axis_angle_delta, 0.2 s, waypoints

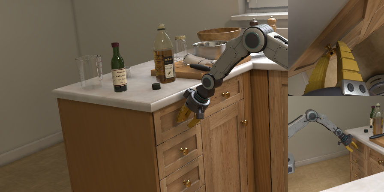R 718 -30 27, 63 -3 -78, -39 -88 -28, 39. Camera -341 1337 597, 66 -71 -25, -74 -66 -10

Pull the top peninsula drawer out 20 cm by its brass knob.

position: -2.9 0.1 -0.1; rotation: 0.22 0.98 0.03 0.9; gripper: 2.9
